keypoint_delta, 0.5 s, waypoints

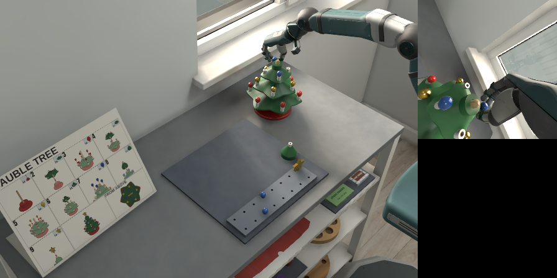R 233 997 1480, 12 97 21, -87 0 49, 21, tips 14 29 125, 24 64 125, 6 65 126. Camera 1195, 0 68 73, 100 0 0

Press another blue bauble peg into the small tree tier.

R498482496504500498496500503t501500500i500501500m500500500
